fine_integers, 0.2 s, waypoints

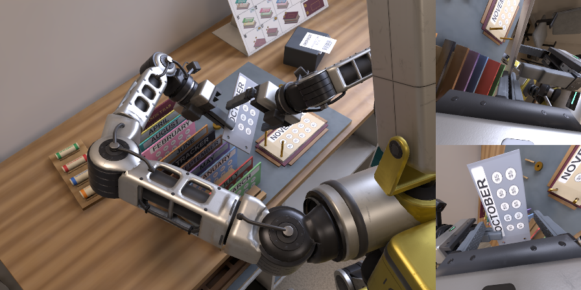R 435 112 201, 53 47 -70, -28 -69 -67, 103. L 427 168 201, -39 -60 -69, -53 -47 71, 3. Base. Camera -220 398 956, 61 -19 -77, -35 -94 -5
43459,11210,20081,-23471,6191,-5645,10294,42749,16806,20083,21760,-8791,-1900,293,0,0,0

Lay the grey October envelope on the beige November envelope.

44160,11775,19102,-23423,6102,-5638,10294,42715,16818,20042,21766,-8807,-1901,0,1,-1,3
